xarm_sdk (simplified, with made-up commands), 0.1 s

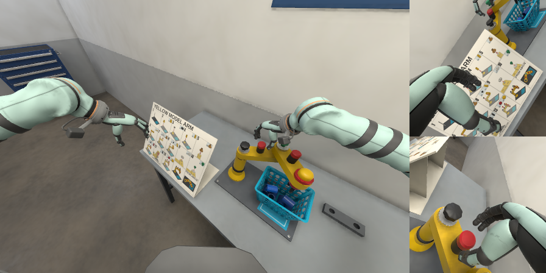R 476 -207 258, 0 0 -100, 90 43 0, 47, tips 13 9 104, 20 69 105, 5 69 105. L 431 248 307, 0 0 -100, -57 82 0, 64, tips 13 -1 104, 20 -78 106, 5 -78 106. Base. Head 2 40. Camera 115 3 631, 72 2 -70, 3 -100 0
right.set_servo_cartesian([475.7, -206.5, 258.3, -180.0, 0.1, 115.5])
right.set_gripper_position(497)
right.move_thumb(12.6, 9.4, 104.1)
right.move_index(20.0, 69.1, 105.1)
right.move_middle(5.1, 69.1, 105.2)
left.set_servo_cartesian([431.0, 248.0, 307.1, 179.9, 0.3, -145.0])
left.set_gripper_position(680)
left.move_thumb(13.2, -0.7, 104.5)
left.move_index(20.3, -77.8, 105.7)
left.move_middle(5.5, -77.6, 105.5)
base.move(0.0, 0.0, 0.0)
head.move(1.6, 40.1)

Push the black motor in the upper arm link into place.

right.set_servo_cartesian([476.0, -207.3, 240.8, -180.0, 0.1, 115.5])
right.set_gripper_position(400)
right.move_thumb(12.6, 17.4, 104.1)
right.move_index(20.0, 65.1, 105.1)
right.move_middle(5.1, 66.1, 105.2)
left.set_servo_cartesian([431.0, 247.6, 307.2, 179.9, 0.3, -145.0])
left.set_gripper_position(681)
left.move_thumb(13.2, -0.2, 104.5)
left.move_index(20.3, -78.1, 105.7)
left.move_middle(5.5, -78.2, 105.4)
base.move(0.0, -0.1, 0.0)
